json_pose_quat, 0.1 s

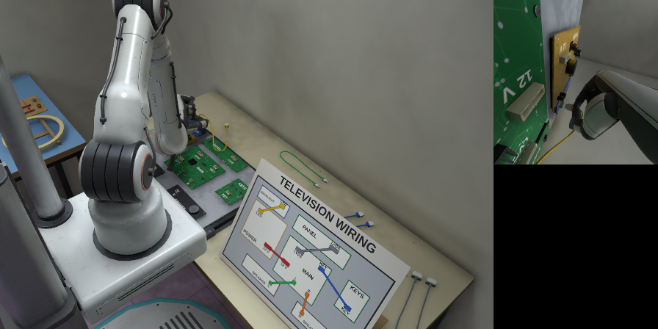R 519 404 75, 91 10 -40, -8 99 6, 0, tips 23 58 154, 27 73 156, 9 64 89, -14 61 80, -31 60 72. Base. Camera -142 -636 967, 47 57 -67, 77 -64 0
{"arm": {"position": [0.519, 0.404, 0.075], "rotation": [0.544, -0.016, 0.837, 0.048], "gripper": 0.000, "thumb": [0.023, 0.058, 0.154], "index": [0.027, 0.073, 0.156], "middle": [0.009, 0.064, 0.089], "ring": [-0.014, 0.061, 0.080], "little": [-0.031, 0.060, 0.072]}, "base": [0.000, 0.000, 0.000]}

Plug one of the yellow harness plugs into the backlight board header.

{"arm": {"position": [0.518, 0.406, 0.072], "rotation": [0.535, -0.008, 0.843, 0.051], "thumb": [0.025, 0.068, 0.149], "index": [0.029, 0.063, 0.150], "middle": [0.009, 0.064, 0.088], "ring": [-0.015, 0.061, 0.079]}}
